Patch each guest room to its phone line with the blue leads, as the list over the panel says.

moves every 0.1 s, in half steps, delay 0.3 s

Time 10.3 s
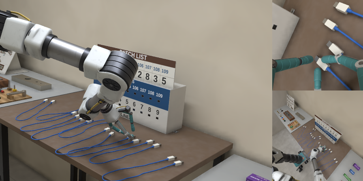C516 R503659614552571548448570452022t500482700i514508699m485509699e487563504

R496514502
R496518502
R496514502
R497510500
hold
hold
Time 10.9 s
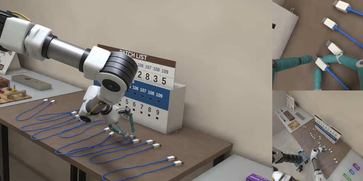C516 R503660614552571548449571452024t500482700i516509699m485509699e487564504

hold
hold
hold
hold
Rm499500501
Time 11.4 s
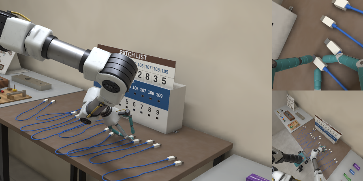C516 R503662615552571549449571452023t500482700i516509699m485509699e487565505

Ri500500501
hold
Rm499501500
Ri501501500
hold
R497500500t500504500i497499500m503499500
Rt500506500i495498500m505498500
Rt500506500
Rt500505500i495498500m505498500
Rt500505498i492496497m508496497
Rt500512494i482490492m518491492
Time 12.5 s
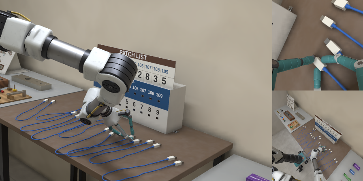C516 R503662614552571548449571452016t500487700i513507700m487507700e487565505

Rt500518492i474486487m526486487
Rt500513495i476489489m524489489
Rt500514494i470487485m530487486
R497498500t500514494i469486485m531486485
R497492500i468486484
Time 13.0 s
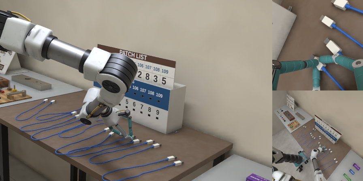C516 R503662614552571548449571452006t500496696i511503699m489503699e487565505

R498480499m532486484
R503462503501498498500m532487484
R511440509503498497500
R528428523504496495500i467487484
R551426542504494495500
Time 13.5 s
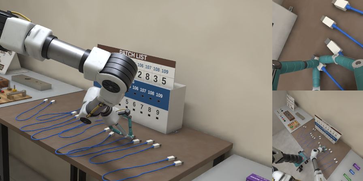C516 R503661614552571549449571452005t500497696i511503699m489503698e487565504

R573436559504494495500
R587452571504494495500e512476533
R583474572504494495500i467488484m533488484e513484544
R574492565504494495500
R555504553504494495500
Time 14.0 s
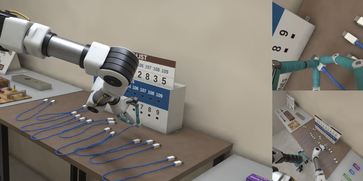C516 R512648622552568552452573452005t500497696i511503699m489503698e488559503

R537508537t500512496i466488484
R521506522503498497500
Rt500511496i466488483m534488484
hold
hold
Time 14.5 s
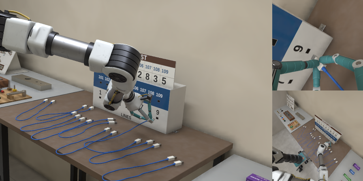C516 R526647633551566555456575451004t500497696i511504699m489504699e490558512

R497498500i465489483m535489483
hold
R499498502
R503496505503498497500
R507496511505498494500
R510498513506498492500t500510496i465489483m535489483
R510498513
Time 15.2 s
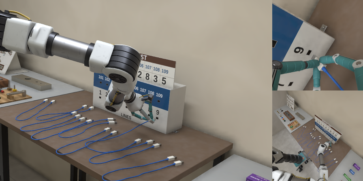C516 R526648634552565556456576452004t500498696i511504699m489504699e490559513

R510496513
R510496516501500498500t500509497i465490483m535490483
R510494516
R511494514
R513492516501500498500t500507497
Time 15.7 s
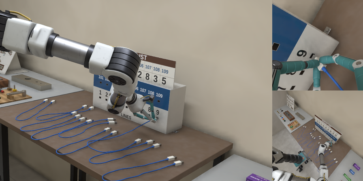C516 R529648637553561558459579454004t500498696i511504699m489504699e489561514

R516492518
R516492518t500506498
R516492518m535489483
hold
R507494511t500504499i465488483
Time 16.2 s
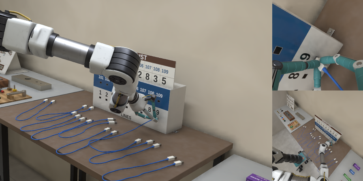C516 R531647639553561558460579454004t500499695i510506699m489506699e490561516

R499498502
R492500494
R491502492500500500500t500503499
Ri464488483
Ri462488481m538488481
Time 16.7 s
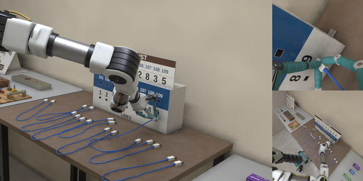C516 R532647640553561558460579454005t500500695i510507699m489507698e490561518

Ri463489481
R494498498i464490482m537490482
Rt500505499m536491483
R489490494t500502500i481495493m519495493
R481480485t500500499i500500501m500499500
R461466484500506500500t500499499i501501500m499501500
R435452488499514502500t500498500m499501500
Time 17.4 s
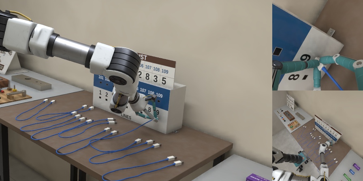C516 R531648639553561558460579454005t500498696i510505698m489505698e490561517

R409458511497524503500t500497501i500501499m498502500
R391478543496530505500t500490502i505503500m495504500e506504585
R379502567495534506500t500486502i507505500m493505500
R374516578497536507500t500487503i505504501m496504501
R375526581497538507500m498502501
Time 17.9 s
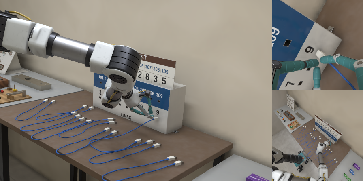C516 R524642637556562555456579456009t500495696i512506699m487506699e490559516

R375530581498538506500t500497501
R378532581496536505500t500498500
R378536581496536505500e433554659
R387538573496536505500
R401540564498534506500
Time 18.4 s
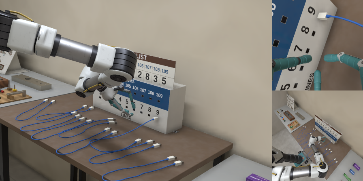C516 R500645651564566538443575467030t500480700i519511700m481511700e487567545

R425538548498530506500
R449534534499524504500
R471524520499518504500
R485514509
hold
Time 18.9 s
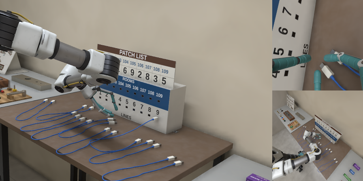C516 R479654664569569520433572481031t500478700i518511700m481511700e472578574

hold
hold
R503502503
R507510503
R507516503498500499500
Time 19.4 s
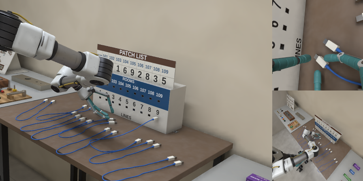C516 R475657666569571514431571486031t500478700i518511700m481511700e467581579

R504518501
R502514501
R500512500
hold
hold
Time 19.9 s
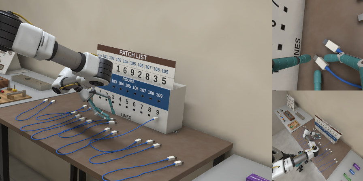C516 R477660667569571514431571485031t500478700i518511700m481511700e467582579

hold
hold
R496500499t500506500i495497500m505497500
R496502499t500511500i490494500m510495500
Rt500504499i495497499m505497499
Rt500511496i485491494m515492494
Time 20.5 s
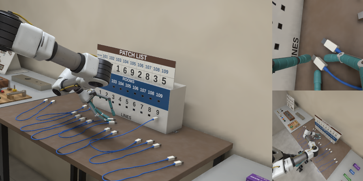C516 R477662667569571514431571485030t500478700i518510700m481511700e466583579

Rt500518492i475487488m524486488
Rt500522491i469484485m531484485
Rt500515494i469487485
Rt500511496m531487485
Ri469487485
